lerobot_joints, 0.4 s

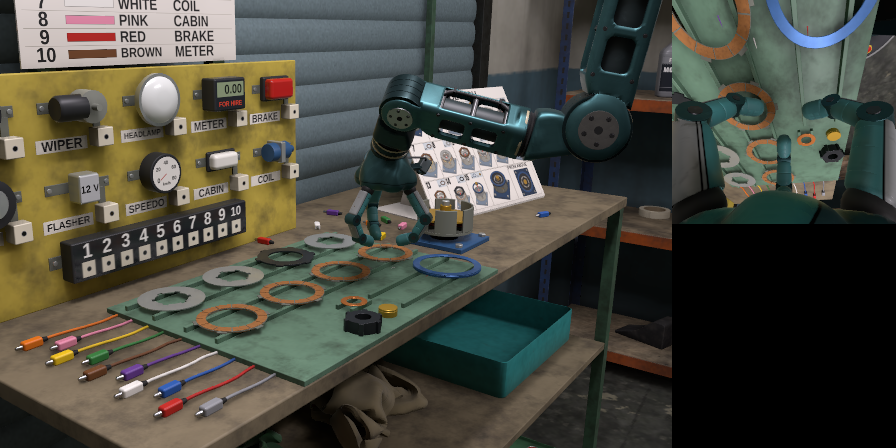R joints -26 1 102 -35 -84 -115, 412 96 74, 2 4 -100, -76 65 1, 47, tips 0 -34 140, 27 15 136, -27 15 136. Torso joints 837. Base. Camera -205 1055 414, 57 -78 -26, -80 -60 1
{"j1.pos": -25.9, "j2.pos": 1.3, "j3.pos": 101.6, "j4.pos": -34.9, "j5.pos": -84.1, "j6.pos": -115.2, "grip.pos": 32, "thumb_x.pos": 0.0, "thumb_y.pos": -33.8, "thumb_z.pos": 140.3, "index_x.pos": 26.7, "index_y.pos": 15.4, "index_z.pos": 136.1, "middle_x.pos": -26.7, "middle_y.pos": 15.4, "middle_z.pos": 136.2, "t1.pos": 837.3, "forward.pos": 0.0, "left.pos": 0.0, "turn_left.pos": 0.0}

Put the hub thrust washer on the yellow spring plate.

{"j1.pos": -40.3, "j2.pos": 5.4, "j3.pos": 92.0, "j4.pos": -38.0, "j5.pos": -84.7, "j6.pos": -106.7, "grip.pos": 31, "thumb_x.pos": 0.0, "thumb_y.pos": -31.2, "thumb_z.pos": 136.4, "index_x.pos": 27.6, "index_y.pos": 15.4, "index_z.pos": 136.1, "middle_x.pos": -27.6, "middle_y.pos": 15.4, "middle_z.pos": 136.2, "t1.pos": 837.3, "forward.pos": 0.0, "left.pos": 0.0, "turn_left.pos": 0.0}
